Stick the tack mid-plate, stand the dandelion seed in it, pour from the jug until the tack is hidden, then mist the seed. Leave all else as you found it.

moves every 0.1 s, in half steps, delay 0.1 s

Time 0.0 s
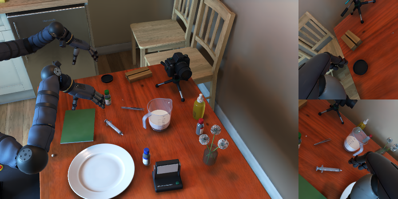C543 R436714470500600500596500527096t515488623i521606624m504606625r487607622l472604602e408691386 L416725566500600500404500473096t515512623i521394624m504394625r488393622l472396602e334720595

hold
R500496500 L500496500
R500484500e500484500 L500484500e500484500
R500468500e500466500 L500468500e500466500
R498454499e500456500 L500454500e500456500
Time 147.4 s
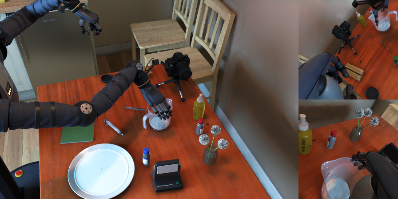C543 R512734486516598513564500424096t516489623i522612620m504611624r488607621l471604602e441689433 L431684562500600500401500515007t518469606i518437607m506457574r490460566l479461560e345675598

Rt500498500i500502499m500502499r500502499l500502498
Rt500498500i499502498m500503498r500503498l500504497
R501504498t500498500i499503497m500504497r500504497l500504498
R501504498t499490494i499514488m500509492r500507495l499514490
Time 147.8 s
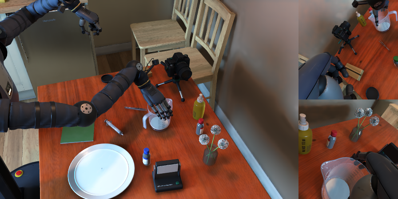C543 R512734487516598514564500424096t516484622i522616619m504613623r487609621l472603603e441689433 L431684562500600500401500515007t518469606i518437607m506457574r490460566l479461560e345675598

Rt501483488i499514488m500511491r500511492
Rt503483486i500509492m500507494r500511493l500509493
Rt497494494i500501500m500502498l500504496
Rt498502501i500496505l500504496
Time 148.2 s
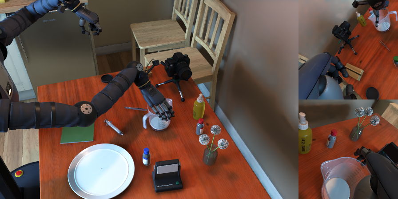C543 R512735486516598514564500423096t517468612i521629607m504624614r487620613l471615594e441689433 L431684562500600500401500515007t518469606i518437607m506457574r490460566l479461560e345675598

Ri500494506
hold
Rt500501501
hold
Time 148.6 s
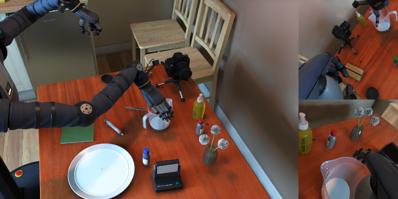C543 R512735486516598514564500423096t515470613i521623613m504623614r487623611l471619590e441689433 L431684562500600500401500515007t518469606i518437607m506457574r490460566l479461560e345675598

hold
hold
R500488500
R500474500
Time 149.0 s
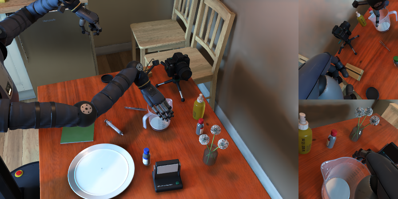C543 R512735486516598514564500423096t515471613i521623613m504623614r487623611l471619590e441689433 L431684562500600500401500515007t518469606i518437607m506457574r490460566l479461560e345675598

R498452499
R498436499
R500436500e511464498
R500448500
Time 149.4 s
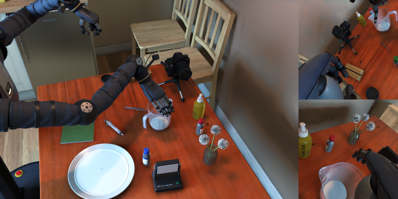C543 R512725486516598514564500424096t515471613i521623614m504623614r487623611l471619590e443686432 L431684562500600500401500515007t518469606i518437607m506457574r490460566l479461560e345675598

R500470500
hold
hold
R500482500
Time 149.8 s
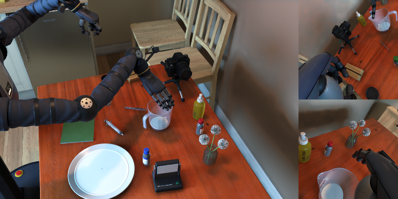C543 R512718486516598514564500423096t515471613i521623614m504623614r487623611l471619590e444681432 L431684562500600500401500515007t518469606i518437607m506457574r490460566l479461560e345675598

R500462500
R500440500
R498430499
R500436500
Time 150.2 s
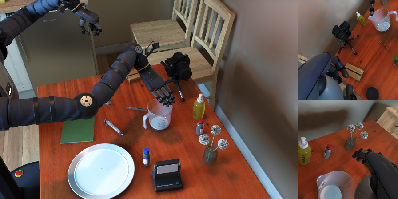C543 R512711486516598514564500423096t515471613i521622614m504623614r487623611l471619590e444678432 L431684562500600500401500515007t518469606i518437607m506457574r490460566l479461560e345675598

R500454500
R500476500
hold
hold
